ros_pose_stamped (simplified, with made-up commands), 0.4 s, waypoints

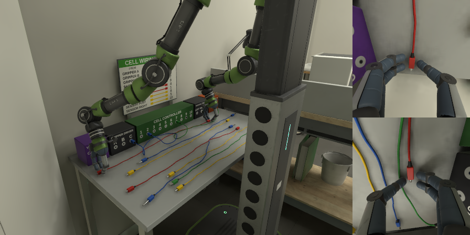R 385 -246 818, 7 -5 -100, 100 2 7, 20, tips 0 -19 145, 12 19 146, -12 18 146. L 387 532 824, 7 5 -100, -100 5 -7, 23, tips 0 20 145, 12 -20 147, -12 -19 146. Base. Camera -441 893 1397, 65 -65 -38, -71 -70 -2
right_pose: {position: {x: 0.3848, y: -0.2457, z: 0.8180}, orientation: {x: 0.701, y: 0.712, z: 0.008, w: 0.042}}
right_gripper: {position: 0.0198}
right_thumb: {thumb_x: 0.0000, thumb_y: -0.0187, thumb_z: 0.1450}
right_index: {index_x: 0.0115, index_y: 0.0185, index_z: 0.1465}
right_middle: {middle_x: -0.0115, middle_y: 0.0180, middle_z: 0.1464}
left_pose: {position: {x: 0.3870, y: 0.5319, z: 0.8237}, orientation: {x: -0.691, y: 0.722, z: -0.007, w: 0.044}}
left_gripper: {position: 0.0229}
left_thumb: {thumb_x: 0.0000, thumb_y: 0.0203, thumb_z: 0.1453}
left_index: {index_x: 0.0115, index_y: -0.0201, index_z: 0.1465}
left_middle: {middle_x: -0.0115, middle_y: -0.0193, middle_z: 0.1462}
base: {forward: 0.0000, left: 0.0000, turn_left: 0.000}

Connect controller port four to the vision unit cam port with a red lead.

right_pose: {position: {x: 0.3846, y: -0.2230, z: 0.8170}, orientation: {x: 0.700, y: 0.713, z: 0.009, w: 0.042}}
right_gripper: {position: 0.0218}
right_thumb: {thumb_x: 0.0000, thumb_y: -0.0204, thumb_z: 0.1460}
right_index: {index_x: 0.0115, index_y: 0.0181, index_z: 0.1465}
right_middle: {middle_x: -0.0115, middle_y: 0.0178, middle_z: 0.1462}
left_pose: {position: {x: 0.3865, y: 0.5312, z: 0.8147}, orientation: {x: -0.691, y: 0.722, z: -0.007, w: 0.043}}
left_gripper: {position: 0.0235}
left_thumb: {thumb_x: 0.0000, thumb_y: 0.0203, thumb_z: 0.1454}
left_index: {index_x: 0.0115, index_y: -0.0198, index_z: 0.1468}
left_middle: {middle_x: -0.0115, middle_y: -0.0195, middle_z: 0.1467}
base: {forward: 0.0000, left: -0.0001, turn_left: 0.000}
